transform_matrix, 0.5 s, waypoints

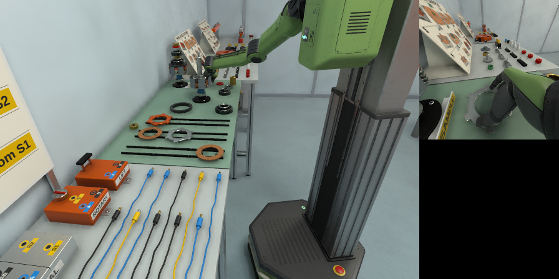R 396 -765 814, 43 -36 -83, -64 -77 0, 51, tips 16 2 125, 15 92 126, 6 44 70, -10 40 61. Base. Camera 493 761 1303, -6 -86 -51, -99 10 -4
matrix: 0.638 -0.640 0.428 0.396 -0.530 -0.768 -0.359 -0.765 0.559 0.002 -0.829 0.814; gripper: 0.051; thumb: 0.016 0.002 0.125; index: 0.015 0.092 0.126; middle: 0.006 0.044 0.070; ring: -0.010 0.040 0.061
base: 0.000 0.000 0.000

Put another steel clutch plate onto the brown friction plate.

matrix: 0.625 -0.661 0.415 0.390 -0.517 -0.749 -0.416 -0.768 0.585 0.046 -0.809 0.843; gripper: 0.036; thumb: 0.018 0.046 0.118; index: 0.018 0.048 0.119; middle: 0.006 0.044 0.064; ring: -0.010 0.041 0.057
